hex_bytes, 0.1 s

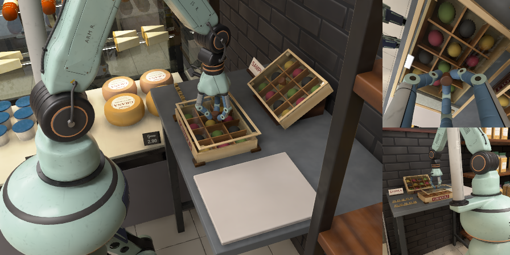R 29 661 909, 0 100 -1, 96 0 28, 18, tips 0 -17 145, 15 8 146, -15 9 145. Base. Camera 732, -4 61 79, 100 7 0

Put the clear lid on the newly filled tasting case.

841802820800800800FAC800800800800800800800800800800800800
